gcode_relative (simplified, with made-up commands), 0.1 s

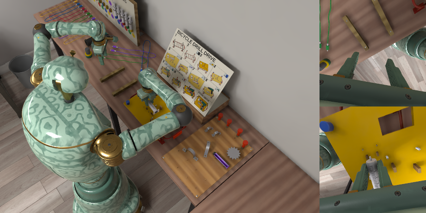R 423 -47 136, -1 -1 -100, 98 -18 -1, 21. L 405 302 226, 0 0 -100, -78 -63 0, 60. Base. Camera -129 -698 1349, 39 40 -83, 72 -70 0

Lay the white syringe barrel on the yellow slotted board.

T1 G91 G1 X0.7 Y7.8 Z-6.2 A0.0 B0.0 C1.1 S17.4
